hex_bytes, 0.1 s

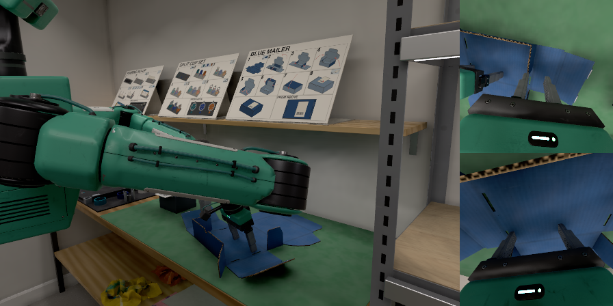R 29 456 896, 23 96 14, -52 0 86, 89. L -98 389 1016, 8 99 -14, -50 16 85, 32. Base. Camera 473, -1 19 98, 100 3 0

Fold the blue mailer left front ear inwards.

8057F47F07FA7858022EB71A7C17C97857ED804B58800800800
